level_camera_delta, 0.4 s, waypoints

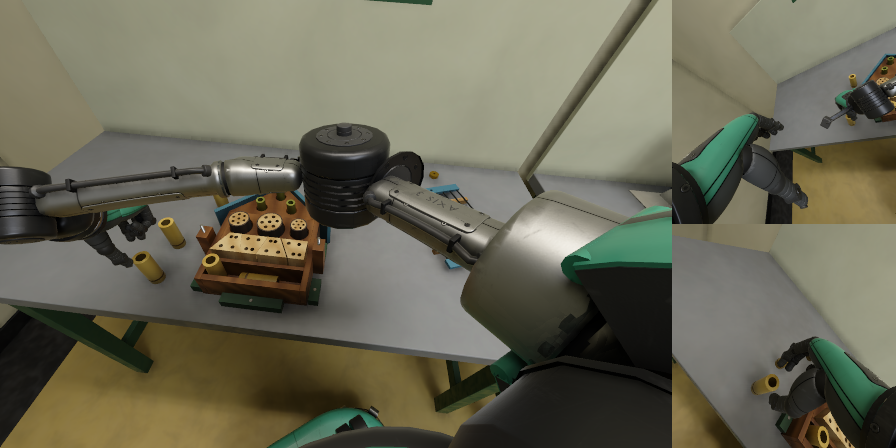R -346 396 289, 0 100 -1, -24 1 97, 43, tips 15 18 124, 24 76 126, 7 76 125, -10 40 66, -21 39 60. L -465 109 90, 0 100 0, 32 0 -95, 96, tips 15 12 123, 21 -106 124, 4 -106 125, -13 -107 122, -28 -104 102. Base. Head -28 43. Camera 505, 3 74 67, 100 -4 0

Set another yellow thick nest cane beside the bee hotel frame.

R500504500500500500501t500501500i500500500m500500500r500499500l500500499 L500500500 B500501500
